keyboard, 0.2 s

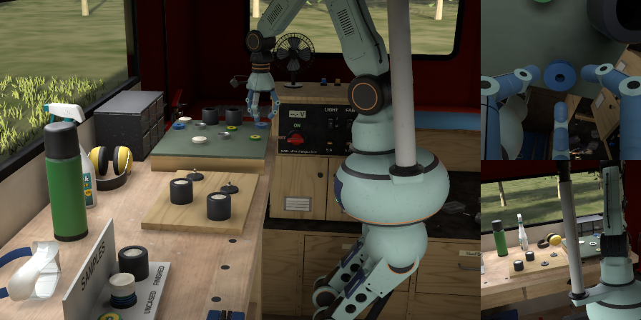R 68 507 1912, 0 100 0, 35 0 94, 52, tips 0 -34 147, 29 17 147, -29 17 147. Base. Camera 609, 0 33 94, 100 0 0

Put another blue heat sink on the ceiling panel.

> f4
